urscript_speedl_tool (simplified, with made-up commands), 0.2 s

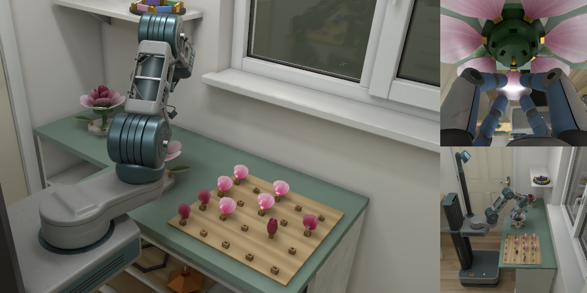R -216 628 1148, -30 86 -41, 21 -37 -91, 34, tips 0 -26 157, 26 0 158, 0 27 158, -27 0 158. Base. Camera 771, 2 47 88, 100 -4 0

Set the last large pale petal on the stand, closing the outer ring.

speedl(in_tool([0.001, -0.001, 0.005, 0.00, 0.00, 0.00]), a=5)
rq_move(224)
set_thumb([0.000, 0.000, 0.000])
set_index([0.000, 0.000, 0.000])
set_middle([0.000, 0.000, 0.000])
set_ring([0.000, 0.000, 0.000])
set_base([0.000, 0.000, 0.00])
